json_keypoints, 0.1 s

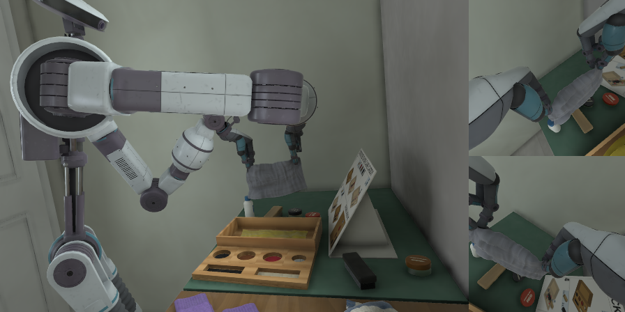R 741 11 245, 0 1 -100, 61 79 1, 0, tips 20 47 153, 26 65 155, 9 56 79. L 590 127 241, 11 -14 -98, -82 -57 -1, 0, tips 22 -50 152, 25 -69 153, 9 -56 78. Base. Camera 72 -1059 475, 36 92 -15, 92 -38 -13
{"right": {"points": [741.0, 9.3, 365.0, 734.8, 3.0, 244.9, 747.1, 18.8, 245.1], "thumb": [19.5, 47.0, 152.9], "index": [26.1, 64.7, 155.2], "middle": [8.9, 56.2, 78.5]}, "left": {"points": [577.2, 144.4, 359.5, 581.8, 121.6, 241.3, 598.2, 133.1, 241.4], "thumb": [22.2, -49.7, 151.8], "index": [25.1, -68.7, 153.2], "middle": [9.0, -55.9, 78.4]}, "base": [0.0, 0.0, 0.000]}

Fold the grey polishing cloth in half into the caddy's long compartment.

{"right": {"points": [719.0, -36.8, 358.3, 710.7, -42.2, 238.3, 723.5, -26.9, 238.4], "thumb": [22.6, 59.3, 149.0], "index": [28.0, 49.3, 149.0], "middle": [8.9, 56.3, 78.5]}, "left": {"points": [556.2, 110.7, 352.8, 560.5, 83.6, 235.6, 577.8, 93.6, 235.6], "thumb": [22.3, -56.4, 149.7], "index": [25.9, -63.3, 151.5], "middle": [9.0, -55.9, 78.3]}}
